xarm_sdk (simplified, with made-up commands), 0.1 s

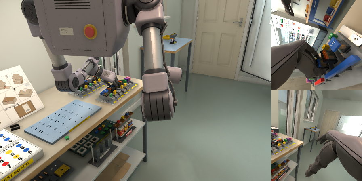R 318 -240 211, 45 38 -81, 89 -17 42, 96, tips 15 -12 123, 26 105 124, 5 106 125, -16 106 122, -40 102 103. L 494 111 71, 55 -14 -82, 14 99 -8, 21, tips 16 -15 125, 22 -62 126, 5 -40 109, -11 -40 66, -27 -37 59. Base. Camera -708 -367 655, 87 23 -44, 25 -97 -3
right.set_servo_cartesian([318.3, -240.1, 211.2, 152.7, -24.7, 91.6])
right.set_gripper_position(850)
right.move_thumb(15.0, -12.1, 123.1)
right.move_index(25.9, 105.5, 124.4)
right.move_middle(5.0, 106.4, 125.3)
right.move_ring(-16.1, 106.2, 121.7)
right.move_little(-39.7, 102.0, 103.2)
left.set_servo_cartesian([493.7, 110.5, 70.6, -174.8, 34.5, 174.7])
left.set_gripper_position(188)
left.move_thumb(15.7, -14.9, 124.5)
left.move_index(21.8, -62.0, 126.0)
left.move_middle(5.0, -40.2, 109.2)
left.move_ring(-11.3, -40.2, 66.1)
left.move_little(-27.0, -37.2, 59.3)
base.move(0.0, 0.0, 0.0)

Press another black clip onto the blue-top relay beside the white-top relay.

right.set_servo_cartesian([316.1, -239.3, 211.1, 152.8, -24.7, 91.5])
right.move_index(25.9, 105.4, 124.4)
right.move_ring(-16.1, 106.2, 121.8)
left.set_servo_cartesian([492.5, 113.2, 71.5, -174.8, 33.6, 174.7])
left.set_gripper_position(190)
left.move_thumb(15.7, -14.9, 125.5)
left.move_index(21.8, -63.0, 127.0)
left.move_middle(5.0, -40.9, 110.2)
left.move_ring(-11.5, -40.2, 65.4)
left.move_little(-27.2, -37.2, 59.4)
base.move(-0.1, 0.1, 0.0)
